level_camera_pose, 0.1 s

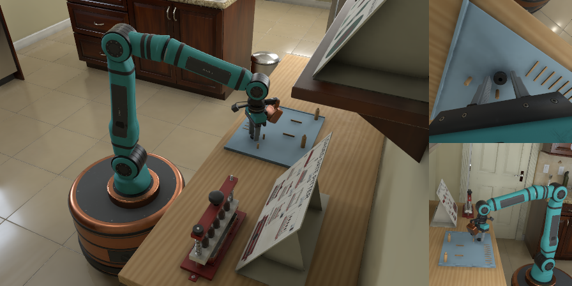R 170 920 1264, 0 100 0, -31 0 95, 42. Base. Camera 948, 1 61 80, 100 -1 0
R542730566500600500469500595042 B500500500

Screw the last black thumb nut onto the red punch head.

R543730566500600500469500595022
